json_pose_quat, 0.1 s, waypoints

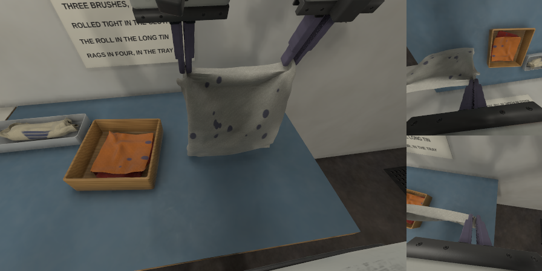R 493 -272 324, 37 0 -93, -3 -100 -2, 10. L 503 -39 324, 37 -1 -93, 4 100 0, 2. Base. Head -10 50. Camera 146 -14 519, 63 -11 -77, -18 -98 0
{"right": {"position": [0.493, -0.272, 0.324], "rotation": [0.005, -0.982, 0.017, -0.187], "gripper": 0.010}, "left": {"position": [0.503, -0.039, 0.324], "rotation": [0.188, 0.020, 0.982, -0.004], "gripper": 0.002}, "base": [0.000, 0.000, 0.000], "head": [-0.177, 0.871]}

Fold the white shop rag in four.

{"right": {"position": [0.493, -0.264, 0.337], "rotation": [0.005, -0.982, 0.017, -0.190], "gripper": 0.008}, "left": {"position": [0.502, -0.031, 0.336], "rotation": [0.189, 0.020, 0.982, -0.004], "gripper": 0.004}, "head": [-0.179, 0.871]}
